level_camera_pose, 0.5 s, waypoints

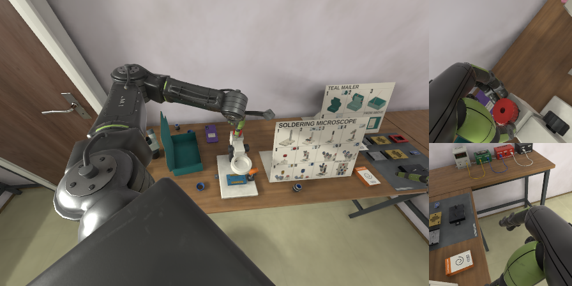R 621 396 181, 32 73 60, 88 0 -47, 96, tips 15 -11 123, 23 103 125, 7 105 125, -10 40 66, -21 39 59. L 99 432 433, 1 100 0, -27 0 -96, 35, tips 15 -22 124, 24 -73 125, 6 -71 125, -10 -40 66, -21 -39 59. Base. Head 43 50. Camera 668, 0 76 65, 100 0 0
R655599295532573560588500453096t500500500i500500500m500500500r500500500l500500500 L525608358501600500473500404035t500500500i500500500m500500500r500500500l500500500 B500500500 E500500

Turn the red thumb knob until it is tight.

Rt500499501i500502500l500500499 L525608358501600501491501400015t502482496i499510498m500509497r500500498l500500498
